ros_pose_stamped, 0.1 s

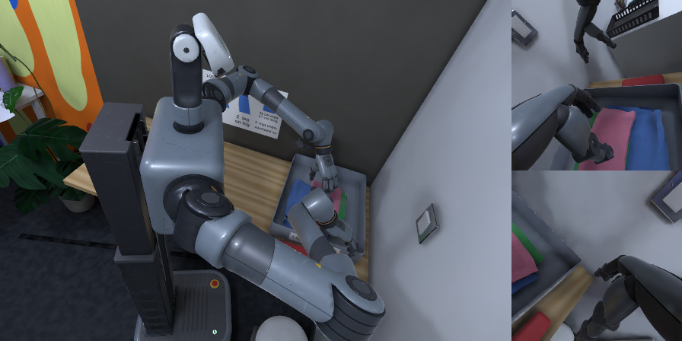R 509 -81 192, 0 -1 -100, 97 -24 0, 96, tips 17 -13 122, 29 102 125, 6 107 125, -18 107 121. L 526 171 199, 1 7 -100, -33 94 6, 62, tips 17 -7 124, 27 -86 125, 6 -86 125, -16 -87 121. Base. Camera 96 -531 954, 17 71 -69, 98 -11 14
right_pose: {position: {x: 0.5087, y: -0.0805, z: 0.1920}, orientation: {x: 0.788, y: 0.616, z: -0.001, w: 0.003}}
right_gripper: {position: 0.0960}
right_thumb: {thumb_x: 0.0165, thumb_y: -0.0127, thumb_z: 0.1219}
right_index: {index_x: 0.0287, index_y: 0.1022, index_z: 0.1247}
right_middle: {middle_x: 0.0056, middle_y: 0.1071, middle_z: 0.1246}
right_ring: {ring_x: -0.0180, ring_y: 0.1072, ring_z: 0.1210}
left_pose: {position: {x: 0.5265, y: 0.1714, z: 0.1994}, orientation: {x: -0.166, y: 0.986, z: 0.032, w: 0.009}}
left_gripper: {position: 0.0620}
left_thumb: {thumb_x: 0.0168, thumb_y: -0.0073, thumb_z: 0.1238}
left_index: {index_x: 0.0271, index_y: -0.0858, index_z: 0.1247}
left_middle: {middle_x: 0.0056, middle_y: -0.0859, middle_z: 0.1248}
left_ring: {ring_x: -0.0161, ring_y: -0.0867, ring_z: 0.1214}
base: {forward: 0.0000, left: 0.0000, turn_left: 0.000}

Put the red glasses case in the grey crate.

right_pose: {position: {x: 0.5041, y: -0.1119, z: 0.1908}, orientation: {x: 0.780, y: 0.626, z: -0.001, w: 0.002}}
right_thumb: {thumb_x: 0.0167, thumb_y: -0.0127, thumb_z: 0.1219}
right_index: {index_x: 0.0293, index_y: 0.1058, index_z: 0.1233}
right_middle: {middle_x: 0.0056, middle_y: 0.1073, middle_z: 0.1246}
right_ring: {ring_x: -0.0175, ring_y: 0.1075, ring_z: 0.1211}
left_pose: {position: {x: 0.5132, y: 0.1419, z: 0.1953}, orientation: {x: -0.106, y: 0.993, z: 0.044, w: 0.011}}
left_gripper: {position: 0.0623}
left_thumb: {thumb_x: 0.0169, thumb_y: -0.0074, thumb_z: 0.1237}
left_index: {index_x: 0.0270, index_y: -0.0860, index_z: 0.1247}
left_middle: {middle_x: 0.0056, middle_y: -0.0861, middle_z: 0.1248}
left_ring: {ring_x: -0.0160, ring_y: -0.0869, ring_z: 0.1214}
base: {forward: -0.0001, left: 0.0000, turn_left: 0.000}
